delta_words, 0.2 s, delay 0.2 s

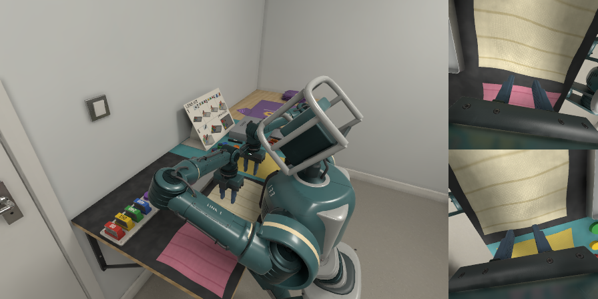R 138 634 867, -1 100 0, -85 -1 53, 38. L 28 637 683, 1 100 -1, 85 -1 -52, 38. Base. Camera 716, 1 51 86, 100 -2 0

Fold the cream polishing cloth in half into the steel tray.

R right 4 down 60 away 4 ccw 1 L right 6 down 57 away 4 tipaway 0 B500500500
